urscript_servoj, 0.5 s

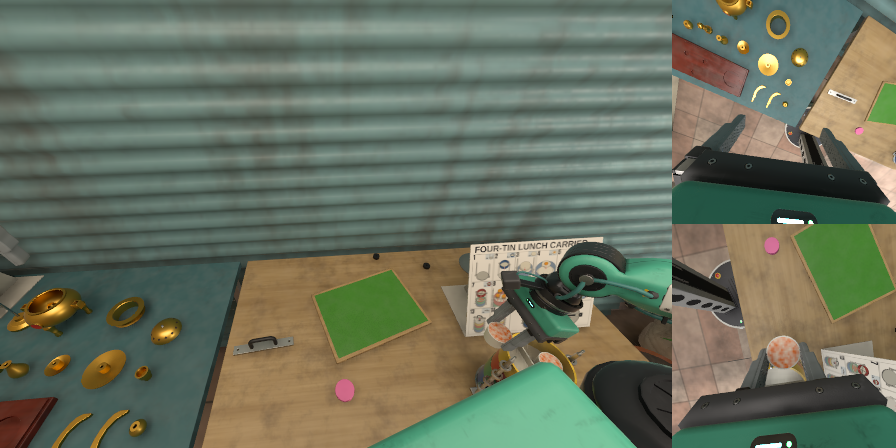R joints 73 119 -93 141 -86 63 -56, 251 -437 283, 8 25 -96, 96 -27 1, 44. L joints -27 132 26 100 125 -77 25, 547 403 502, 0 0 -100, 0 -100 0, 110. Torso joints 788. Base. Head -20 40. Camera 132 -30 788, 72 -26 -65, -34 -94 0
servoj([1.2813, 2.0765, -1.6226, 2.4621, -1.4981, 1.1046, -0.9769]) # right
rq_move(153) # right
servoj([-0.4728, 2.2957, 0.4512, 1.7478, 2.1835, -1.3472, 0.4417]) # left
rq_move(0) # left
set_torso([0.788])
set_base([0.000, 0.000, 0.0000])
set_head([-0.3485, 0.6995])

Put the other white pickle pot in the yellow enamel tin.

servoj([1.2881, 2.2350, -1.7544, 2.3306, -1.4524, 1.0735, -1.3198]) # right
rq_move(176) # right
servoj([-0.4766, 2.2985, 0.4528, 1.7431, 2.1848, -1.3474, 0.4399]) # left
set_base([0.000, 0.000, 0.0002])
set_head([-0.3469, 0.7001])
